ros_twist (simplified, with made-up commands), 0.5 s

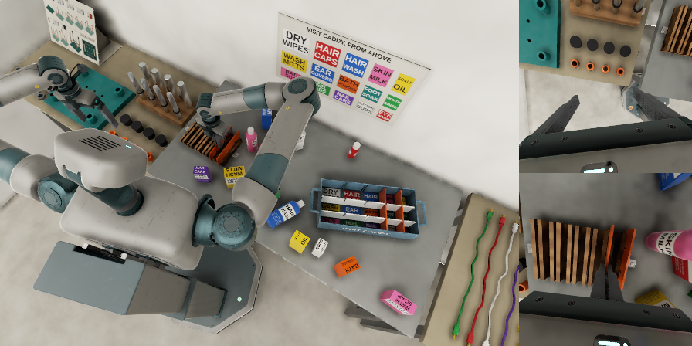R 487 -10 851, 0 0 -100, -31 -95 0, 3. L 401 432 1004, 0 0 -100, 0 -100 0, 128. Base. Camera -82 -362 1890, 41 13 -90, 24 -97 -3

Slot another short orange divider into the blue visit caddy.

right_twist: {linear: {x: 0.000, y: -0.001, z: 0.091}, angular: {x: 0.00, y: 0.00, z: 0.00}}
right_gripper: {position: 0.000}
left_twist: {linear: {x: 0.000, y: 0.000, z: 0.000}, angular: {x: 0.00, y: 0.00, z: 0.00}}
left_gripper: {position: 0.128}
cmd_vel: {linear: {x: 0.000, y: 0.000}, angular: {z: 0.000}}
